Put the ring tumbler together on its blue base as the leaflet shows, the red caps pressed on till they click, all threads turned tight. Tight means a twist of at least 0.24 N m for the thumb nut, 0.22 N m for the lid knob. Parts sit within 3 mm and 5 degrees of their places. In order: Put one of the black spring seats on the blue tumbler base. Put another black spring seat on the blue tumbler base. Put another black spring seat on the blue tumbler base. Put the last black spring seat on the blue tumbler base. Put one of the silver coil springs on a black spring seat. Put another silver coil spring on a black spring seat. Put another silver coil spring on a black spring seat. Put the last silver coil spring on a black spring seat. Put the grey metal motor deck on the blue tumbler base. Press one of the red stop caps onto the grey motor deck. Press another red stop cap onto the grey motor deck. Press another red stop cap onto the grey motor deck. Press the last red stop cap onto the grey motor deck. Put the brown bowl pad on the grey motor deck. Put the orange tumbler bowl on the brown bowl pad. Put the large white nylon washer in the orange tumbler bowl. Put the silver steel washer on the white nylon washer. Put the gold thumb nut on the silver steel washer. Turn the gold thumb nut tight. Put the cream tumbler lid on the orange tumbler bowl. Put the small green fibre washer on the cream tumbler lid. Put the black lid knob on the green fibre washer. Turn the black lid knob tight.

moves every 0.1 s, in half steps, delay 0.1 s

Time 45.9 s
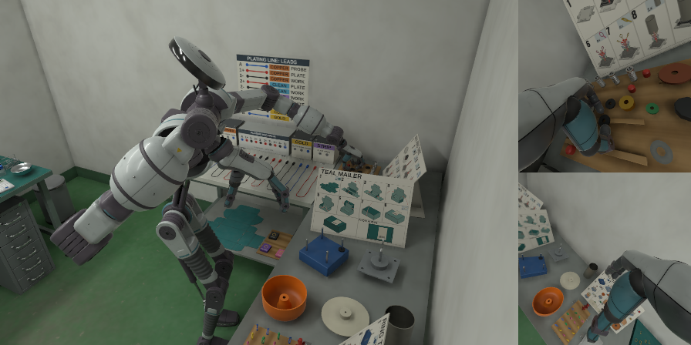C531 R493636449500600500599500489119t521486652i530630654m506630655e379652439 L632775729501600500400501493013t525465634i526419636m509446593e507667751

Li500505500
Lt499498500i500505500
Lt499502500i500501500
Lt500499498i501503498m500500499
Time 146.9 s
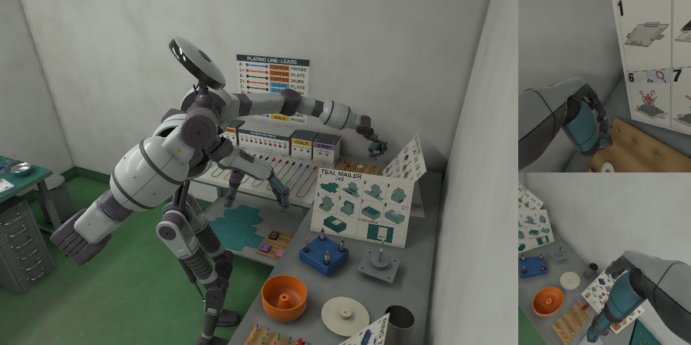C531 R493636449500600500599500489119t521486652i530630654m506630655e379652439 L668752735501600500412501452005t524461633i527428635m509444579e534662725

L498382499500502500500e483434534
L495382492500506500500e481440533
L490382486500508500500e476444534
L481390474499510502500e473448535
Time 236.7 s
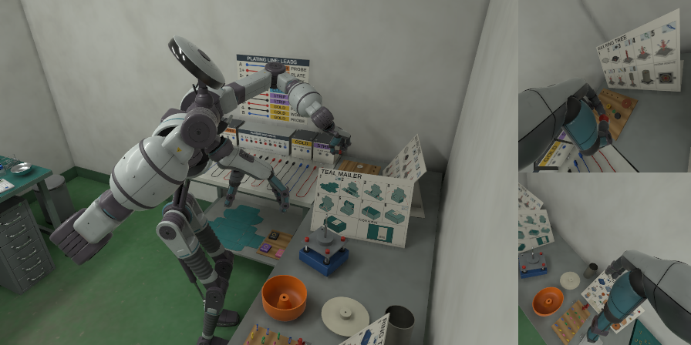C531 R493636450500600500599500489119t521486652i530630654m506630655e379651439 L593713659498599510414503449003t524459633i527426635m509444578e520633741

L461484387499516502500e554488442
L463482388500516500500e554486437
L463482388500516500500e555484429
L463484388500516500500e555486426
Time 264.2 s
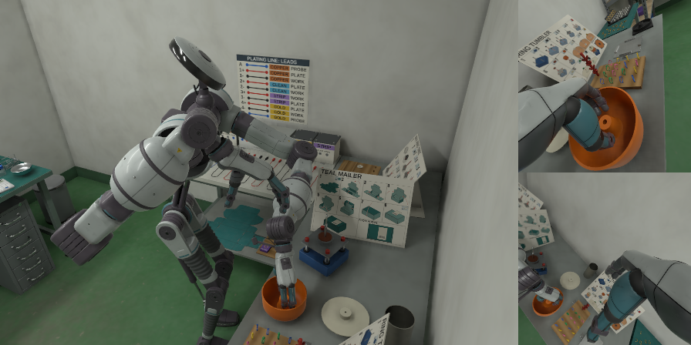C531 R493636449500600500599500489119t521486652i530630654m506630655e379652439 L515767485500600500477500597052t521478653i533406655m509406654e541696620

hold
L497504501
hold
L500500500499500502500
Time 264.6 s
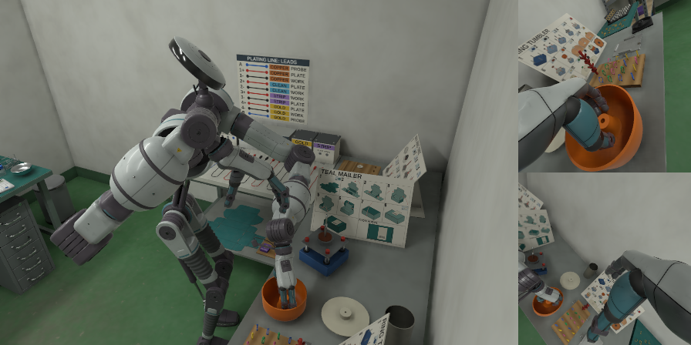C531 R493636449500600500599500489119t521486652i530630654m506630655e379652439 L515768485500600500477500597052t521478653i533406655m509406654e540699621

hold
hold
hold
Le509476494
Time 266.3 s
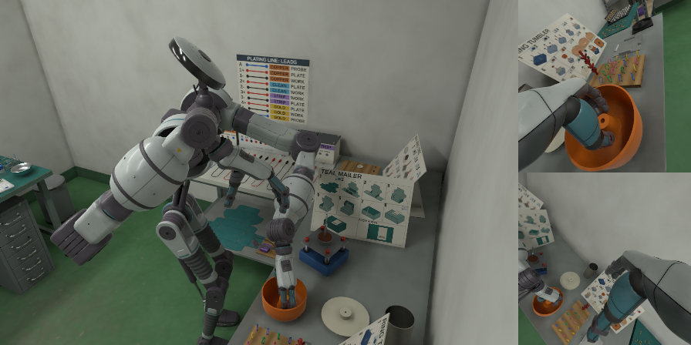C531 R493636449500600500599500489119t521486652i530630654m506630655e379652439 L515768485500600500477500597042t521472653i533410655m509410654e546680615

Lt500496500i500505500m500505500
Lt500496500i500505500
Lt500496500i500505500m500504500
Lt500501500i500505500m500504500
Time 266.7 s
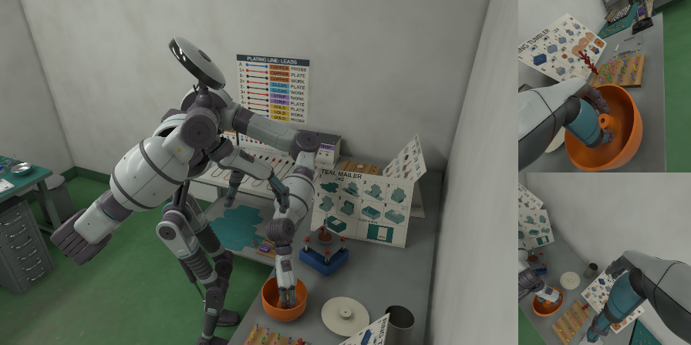C531 R493636449500600500599500489119t521486652i530630654m506630655e379652439 L515768485500600500477500597033t521469654i533416655m509415654e546680615

Li500505500m500504500
Li501500500m500505500
Li500499500m500505500
Lt500498500i500502500m500499500
Lt501489498i499507499m500503499
Lt501481496i499510498m500506497
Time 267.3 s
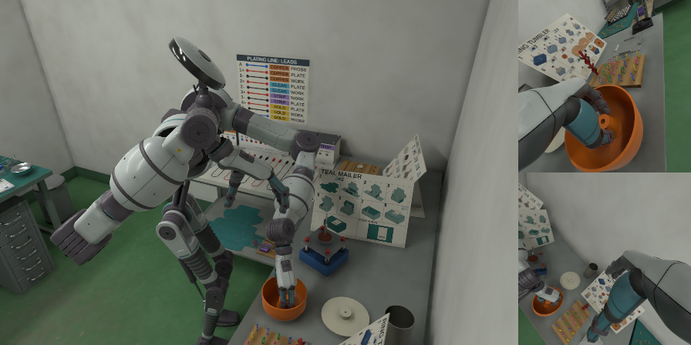C531 R493636449500600500599500489119t521486652i530630654m506630655e379652439 L515768485500600500477500597032t521471654i534418655m509419655e546680615

L500496500i499509497m500508497
L500480500500498500500m500507497e500506507
L500460500500496500500t502483496i499510497m499508497e499520516
L501438503500494500500t502480495i499511497m499509497e497534524
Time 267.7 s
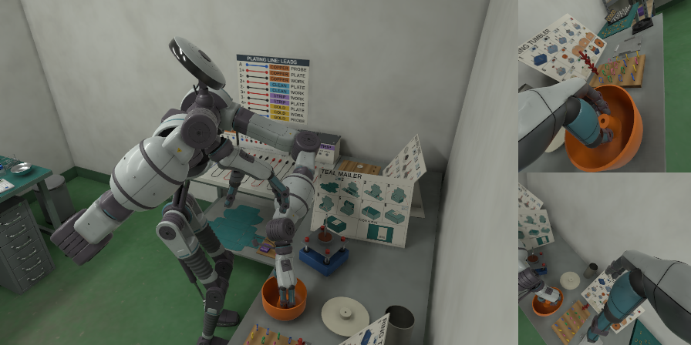C531 R493636449500600500599500489119t521486652i530630654m506630655e379652439 L515765485500600500476500597028t521468653i534420655m509419654e546682617

L506420506500490500500t502481495i499510497e493542526
L511402512500486500500t502479495i498511497m500509497e489550528
L516394520501484498500t503477494i498512497m500510496e495532526
L523394531501482498500t503476493i498513496m500511496e511494524
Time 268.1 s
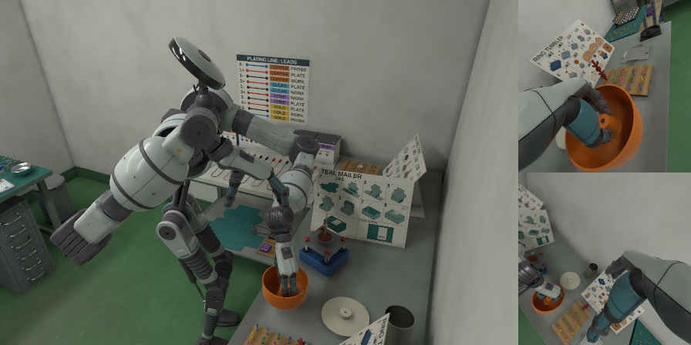C531 R493636449500600500599500489119t521486652i530630654m506630655e379652439 L516748486499600499469500595028t521468653i534420655m509420654e545691623

L530394538501482498500e523460527
L538400548500482500500e534432536
L544408557500482500500e535428546
L552416564500482500500e531438556
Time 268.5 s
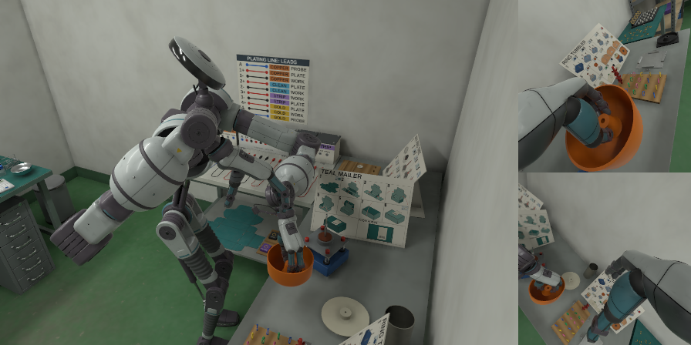C531 R493636449500600500599500489119t521486652i530630654m506630655e379652439 L522728495500600499457501590027t521468653i534420655m509420654e550680631

L554424571502484501500e524454563
L560432577503482499500e521460571
L562438580503482499500e519462574
L564442582502482501500e516464579
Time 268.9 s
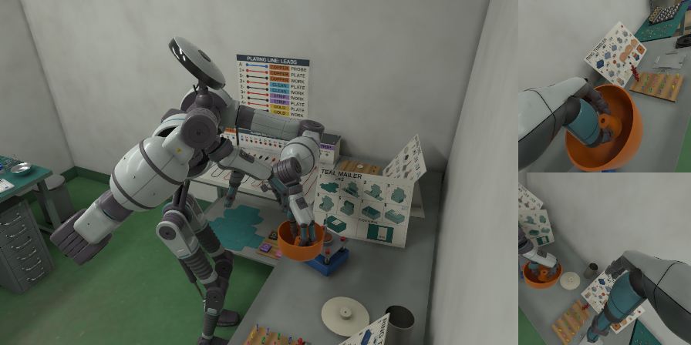C531 R493636449500600500599500489119t521486652i530630654m506630655e379652439 L534713510500600499446501584027t521468653i534420655m509420654e555672645

L564444582502482501500e511464579
L564442582500482500500e505472577
L564444582500482500500e500486574
L564450582502484501500
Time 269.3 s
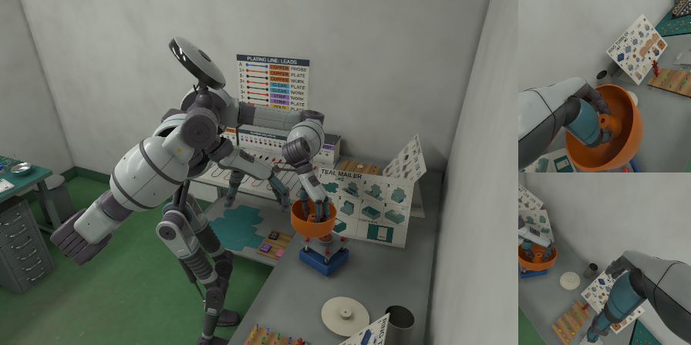C531 R493636449500600500599500489119t521486652i530630654m506630655e379652439 L546702526500600498436501577027t521468653i534420655m509420654e556668661

L560456577503484499500
L550488566503486499500
L540518549500486500500
L522540528500490500500
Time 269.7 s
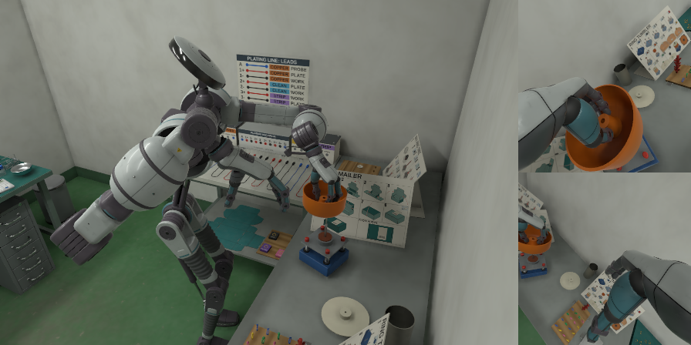C531 R493636450500600500599500489119t521486652i530630654m506630655e379652439 L558697541500600499428500570027t521468653i534420655m509420654e555667674

L510538511501492498500
L502524501
hold
hold
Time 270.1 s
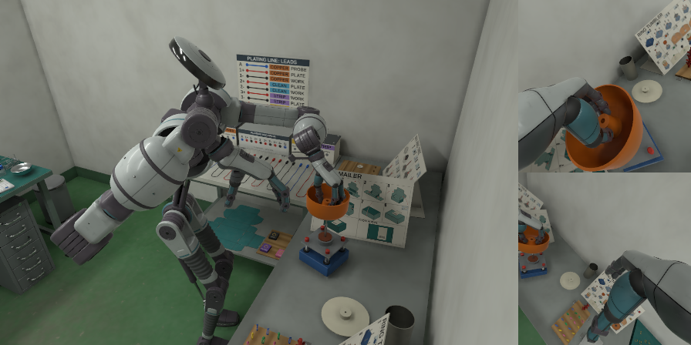C531 R493636449500600500599500489119t521486652i530630654m506630655e379652439 L560703544500600499425501566027t521468653i534420655m509420654e554670675

hold
hold
hold
hold
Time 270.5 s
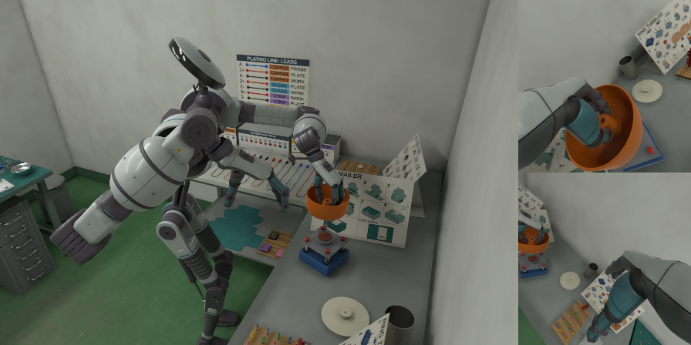C531 R493636450500600500599500489119t521486652i530630654m506630655e379651439 L560703544500600499425501566027t521468653i534420655m509420654e554670675

L498500499
L498506499501500498500
L497512501503500495500
L497514501
L498512499
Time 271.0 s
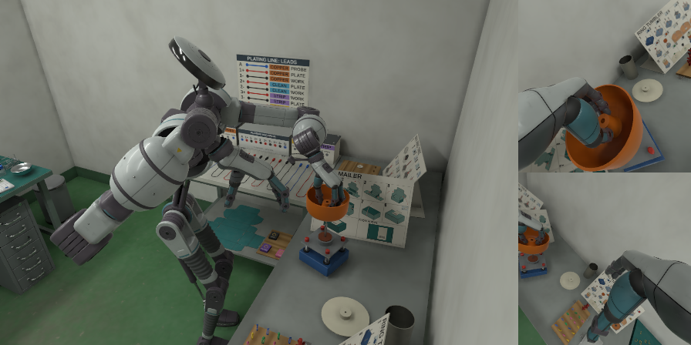C531 R493636449500600500599500489119t521486652i530630654m506630655e379651439 L560705544502600501425501566027t521468653i534420655m509420654e554671674

L500512500e501500503
L502514501t504476493
L502524501
L500536500
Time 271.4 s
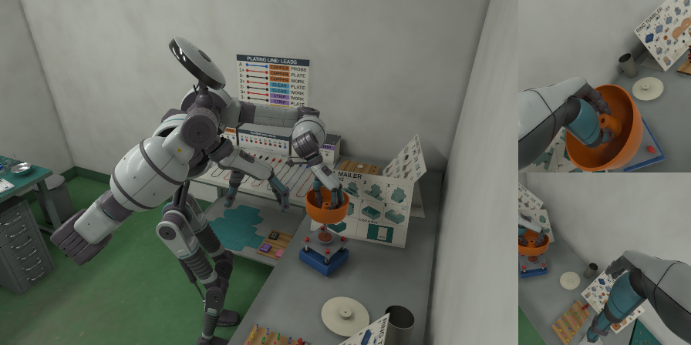C531 R493636449500600500599500489119t521486652i530630654m506630655e379652439 L560708544502600501425501566027t522468653i534420655m509420654e553672675

L500550500
L500558500
L500566500e488534507
L500570500e488534507
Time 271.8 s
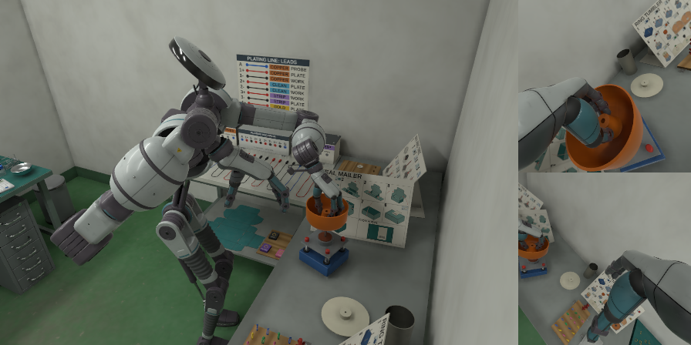C531 R493636449500600500599500489119t521486652i530630654m506630655e379652439 L560719544502600501425501566027t522468653i534420655m509420654e551679676

L500566500e488532507
L499560502e490532505
L500544500e491524503
L497534501e493518503
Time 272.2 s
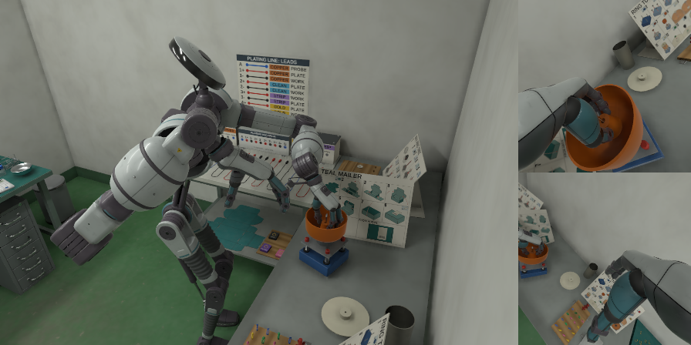C531 R493636449500600500599500489119t521486652i530630654m506630655e379652439 L560730544502600501425501566027t522468653i534420655m509420654e550684676

L500516500
hold
hold
hold
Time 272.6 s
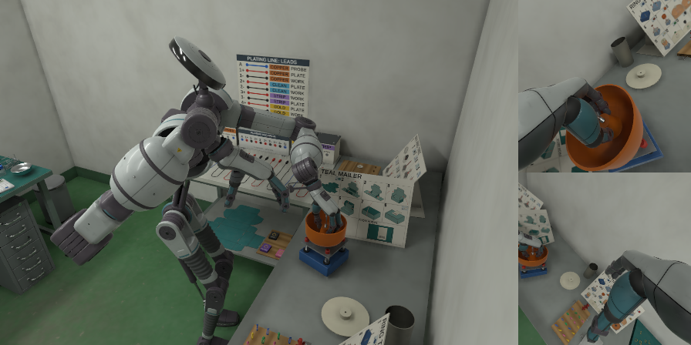C531 R493636449500600500599500489119t521486652i530630654m506630655e379652439 L560735544503600501425501566027t522468653i534420655m509420654e549686677

hold
Lt502482495i498510497m499509496
L500498500t501494499i499503499m500503499
L500496500t500501500i500499500m500499500
L500492500
L500478500500498500500i500499500m500499500
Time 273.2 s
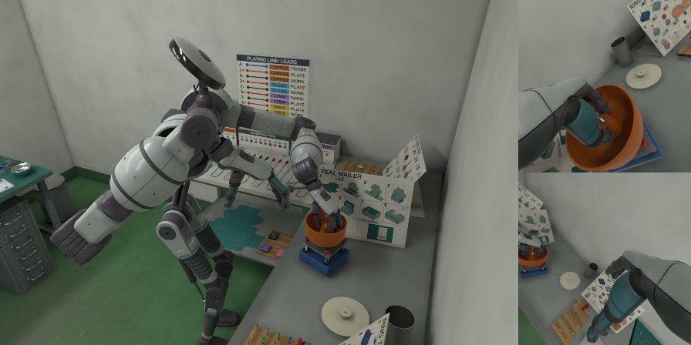C531 R493636449500600500599500489119t521486652i530630654m506630655e379652439 L560735544502600501425501566030t522469653i534418655m509419655e549686677

L499460502500496500500t500501500m500499500
L500436504500490500500t500503500i500497500m500497500
L503420509500486500500t500506500i500493500m500492500e514460493
L510404521500482500500t499504500e516448498
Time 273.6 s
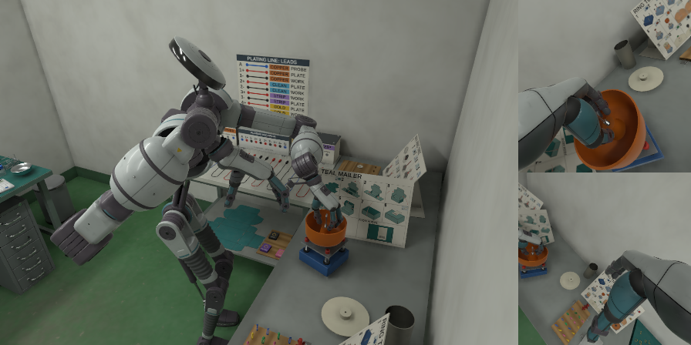C531 R493636449500600500599500489119t521486652i530630654m506630655e379652439 L560725544502600501422502562034t522471653i534416655m509417655e551681676

L514404530500480500500t499502500e513446506
L508436524500486500500
L504476512502494501500i499500500
Lt500499500
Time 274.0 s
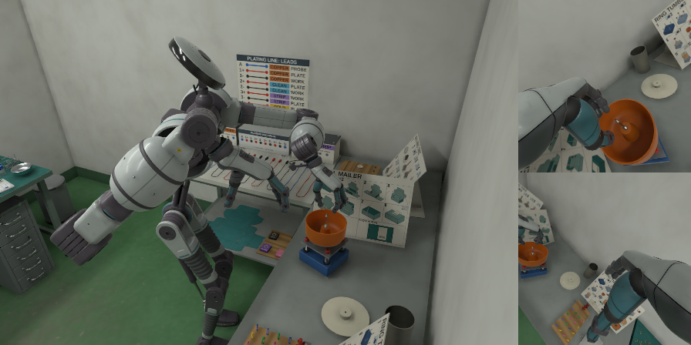C531 R493636450500600500599500489119t521486652i530630654m506630655e379651439 L562709549502600500416502554043t521474653i534411655m509410655e552674677

hold
L501500498
hold
hold
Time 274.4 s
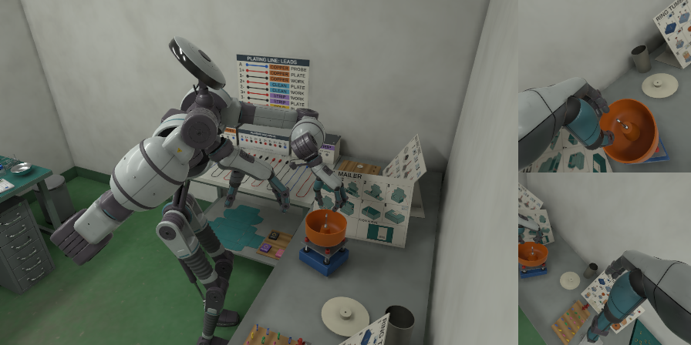C531 R493636449500600500599500489119t521486652i530630654m506630655e379651439 L562710549502600501416501554042t521473653i533411655m509410655e553674677

L502500501
hold
L501500498
hold
